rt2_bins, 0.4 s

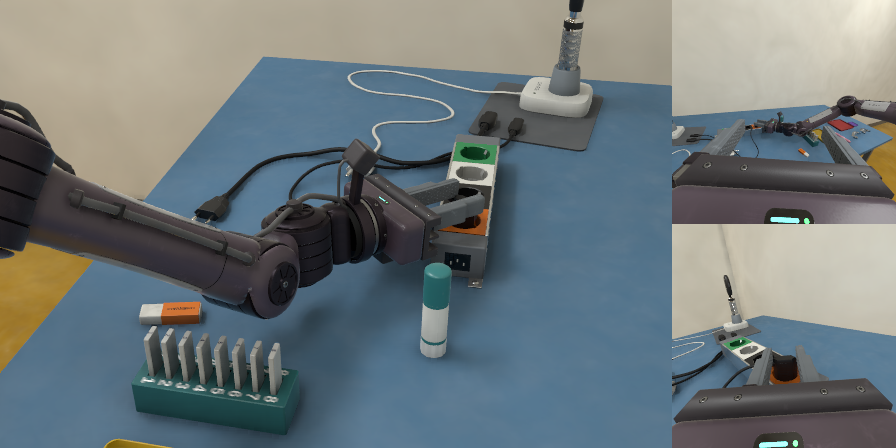R 783 -285 73, 99 10 -6, 10 -100 0, 33. L 467 133 359, 37 -93 -7, -93 -37 4, 110. Camera 307 -938 536, 38 76 -53, 89 -45 -1

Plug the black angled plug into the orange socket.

0 127 129 122 128 128 128 202 127 129 128 128 128 128 0
